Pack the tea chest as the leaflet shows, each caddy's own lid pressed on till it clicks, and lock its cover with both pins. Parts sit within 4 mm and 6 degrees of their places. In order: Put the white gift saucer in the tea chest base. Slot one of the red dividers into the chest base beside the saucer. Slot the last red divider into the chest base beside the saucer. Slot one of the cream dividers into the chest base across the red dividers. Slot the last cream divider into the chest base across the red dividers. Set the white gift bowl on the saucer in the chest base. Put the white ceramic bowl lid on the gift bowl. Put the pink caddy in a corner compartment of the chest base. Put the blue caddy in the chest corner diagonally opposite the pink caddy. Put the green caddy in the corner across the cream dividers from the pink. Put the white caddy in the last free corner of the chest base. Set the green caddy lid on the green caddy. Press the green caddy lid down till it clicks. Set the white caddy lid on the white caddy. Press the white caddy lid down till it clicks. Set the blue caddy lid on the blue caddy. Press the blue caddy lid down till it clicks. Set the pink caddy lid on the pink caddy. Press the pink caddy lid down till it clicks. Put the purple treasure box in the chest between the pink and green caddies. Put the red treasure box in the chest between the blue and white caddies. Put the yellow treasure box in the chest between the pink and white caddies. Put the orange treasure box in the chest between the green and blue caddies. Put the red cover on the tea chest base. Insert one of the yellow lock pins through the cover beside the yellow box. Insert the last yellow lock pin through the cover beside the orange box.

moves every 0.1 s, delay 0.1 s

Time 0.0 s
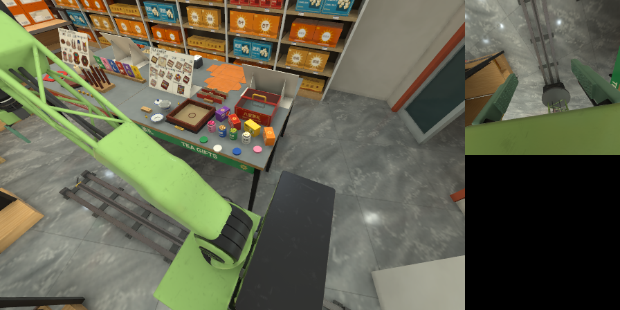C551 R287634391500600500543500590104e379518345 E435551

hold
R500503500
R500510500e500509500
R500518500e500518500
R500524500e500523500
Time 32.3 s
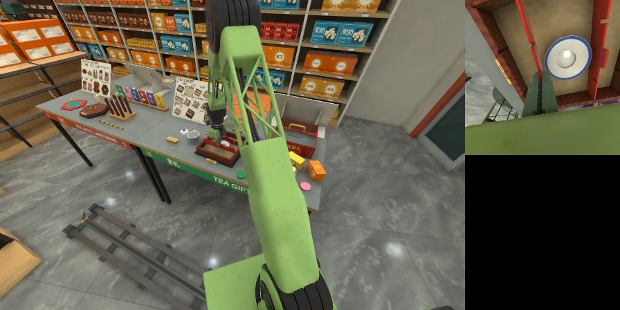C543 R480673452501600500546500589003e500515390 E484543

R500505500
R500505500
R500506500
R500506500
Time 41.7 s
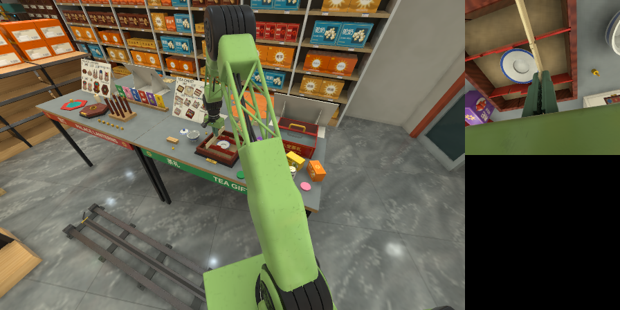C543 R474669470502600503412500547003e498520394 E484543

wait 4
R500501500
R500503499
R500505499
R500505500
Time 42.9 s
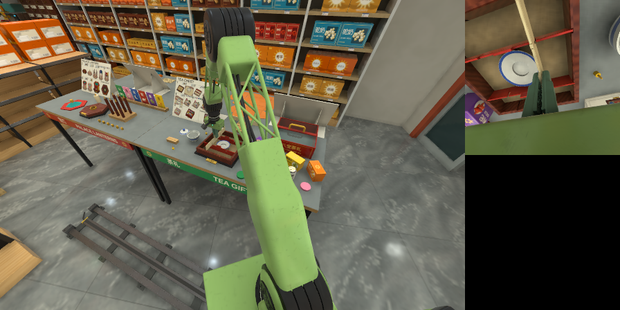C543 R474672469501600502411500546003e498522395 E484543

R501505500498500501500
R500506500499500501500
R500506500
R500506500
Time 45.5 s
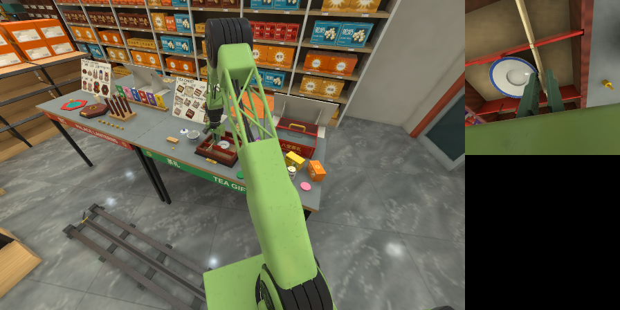C543 R474680469500600500411500546014e497527400 E484543

hold
R500492500
R500482500500501500500
R501467500500505500500
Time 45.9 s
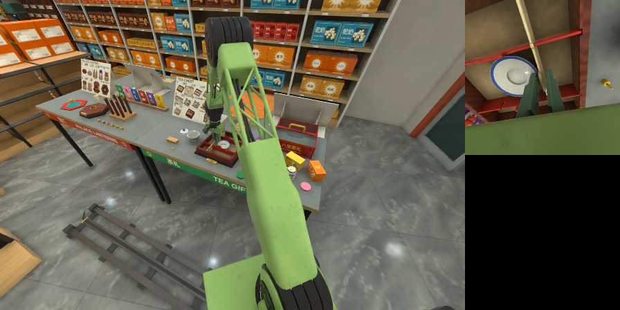C543 R474677469500600500412500547014e498525398 E484543

R503459503500511500504
R512467516500518500500
R521482530500523500500
R528496539499524500500
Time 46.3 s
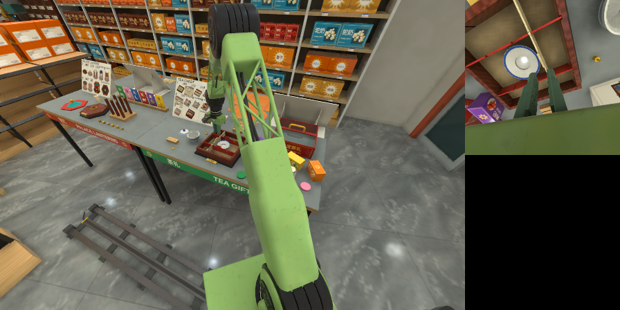C543 R479664476500600501425500567018e503520395 E484543

R530498540500524500500
R531500541500524500500
R531501541500523499500
R531501542500523499500
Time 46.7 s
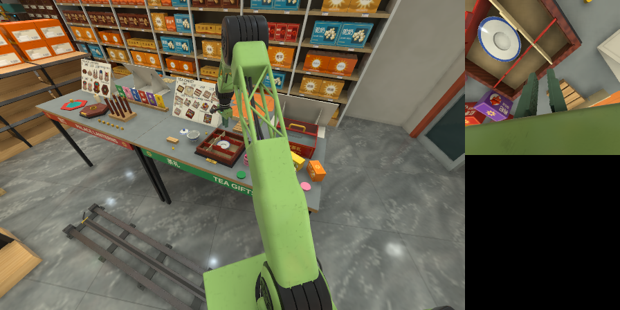C543 R493663495501600500457501590018e511528405 E484543

R531500542500523500500
R532500542501524500500
R531501541501524500500
R530500541501523500500
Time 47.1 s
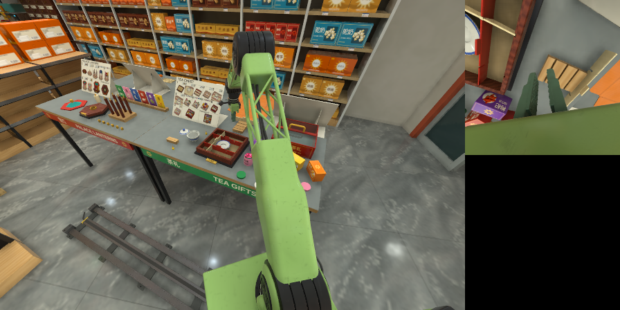C543 R505663511500600500487500599018e519539414 E484543

R531500542500523500500
R531501542500523500500
R529503541501523500500
R525508533501522500500
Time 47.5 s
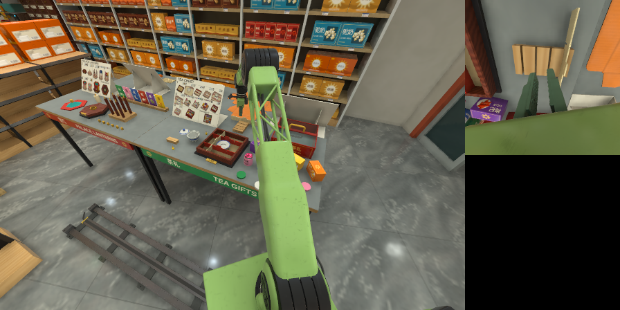C543 R518663529500600499521501598018e527554424 E484543

R518513524501520500500
R510516514500515499500
R504513505500509499500
R500507501501504500500
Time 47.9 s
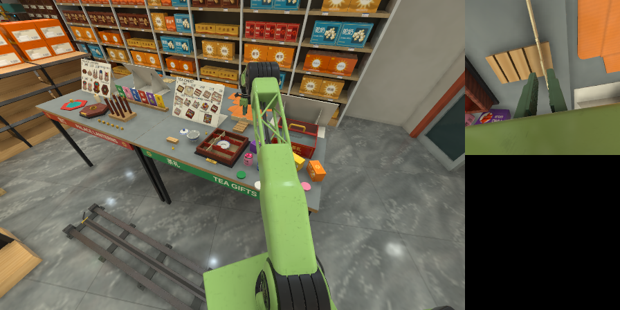C543 R523669536501600499543500590018e530564429 E484543

hold
hold
hold
hold
hold
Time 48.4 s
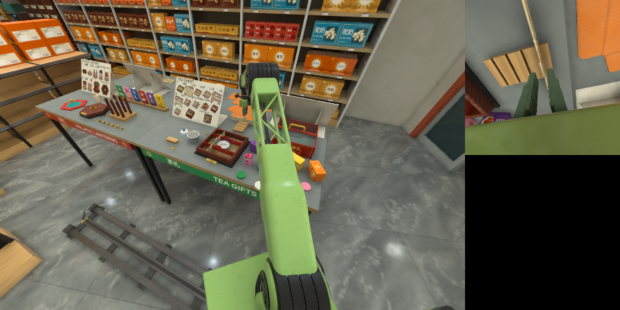C543 R523670536500600500543500590018e530563429 E484543

hold
R500508500
R500516500
R500523500
R500524499
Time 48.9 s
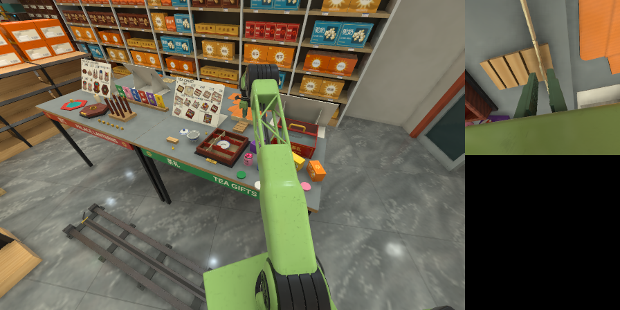C543 R523677536500600500543500590018e530566430 E484543

R500519500
R500512500
R500505500
hold
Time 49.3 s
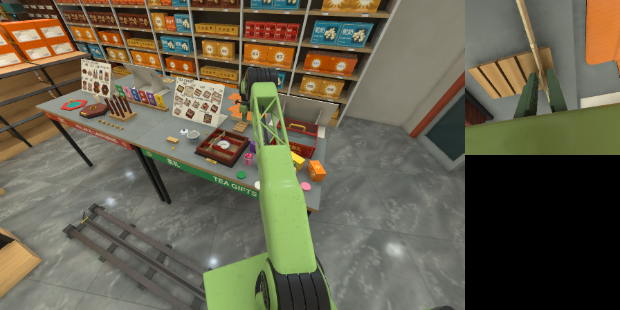C543 R523681535500600500543500590018e530569431 E484543

hold
R500500500500499500482
hold
hold
hold
